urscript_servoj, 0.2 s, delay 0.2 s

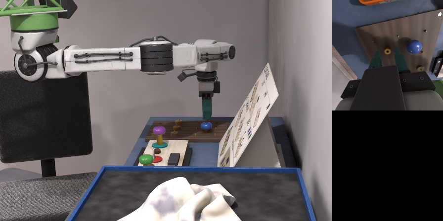R joints 51 93 -97 76 -85 84 -117, 881 -102 57, 0 0 -100, -62 -78 0, 36. Torso joints 354. Base. Camera -185 -1632 572, 49 83 -26, 86 -51 -3
servoj([0.8853, 1.6257, -1.6887, 1.3236, -1.4907, 1.4683, -2.0412])
rq_move(158)
set_torso([0.354])
set_base([0.000, 0.000, 0.0000])

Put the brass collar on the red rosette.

servoj([0.8803, 1.5897, -1.7143, 1.3134, -1.5185, 1.4350, -2.0441])
set_base([0.000, 0.000, 0.0002])
